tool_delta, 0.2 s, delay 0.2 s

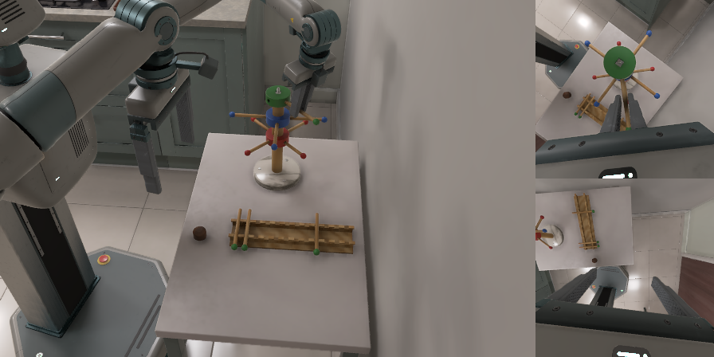R -170 599 675, 0 100 0, -30 0 -95, 128. L 78 792 1088, -15 97 18, 77 0 64, 16. Base. Camera 1082, 0 69 72, 100 0 0

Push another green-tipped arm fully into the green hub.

R500500500 L496494476500500500501 B500500500
